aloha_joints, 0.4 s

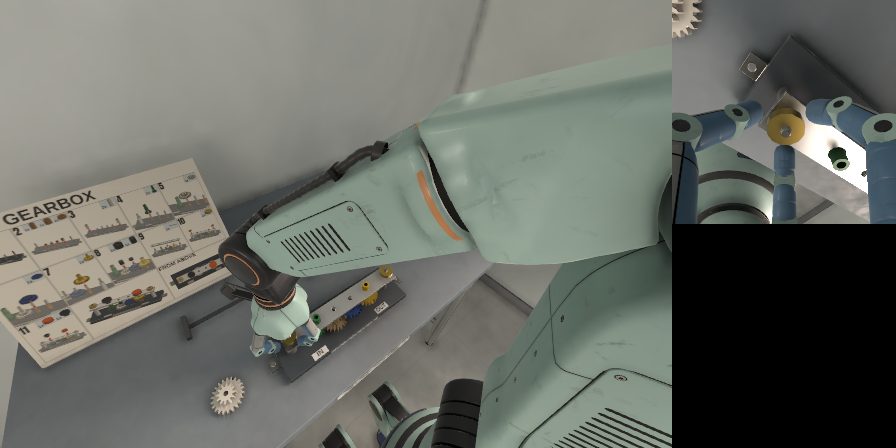R joints -23 -11 132 -5 48 109, 261 112 84, 0 1 -100, 13 -99 -1, 38, tips 0 -27 146, 24 14 146, -23 14 146. Torso joints 165. Base. Camera 46 161 569, 58 -43 -69, -60 -80 0
[-0.400, -0.193, 2.306, -0.092, 0.843, 1.898, 0.27, 0.000, -0.027, 0.146, 0.024, 0.014, 0.146, -0.023, 0.014, 0.146, 0.165, 0.000, 0.000, 0.000]

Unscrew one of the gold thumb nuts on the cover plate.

[-0.403, -0.189, 2.302, -0.097, 0.849, 2.788, 0.21, 0.000, -0.023, 0.146, 0.020, 0.012, 0.146, -0.020, 0.012, 0.146, 0.165, 0.000, 0.000, 0.000]
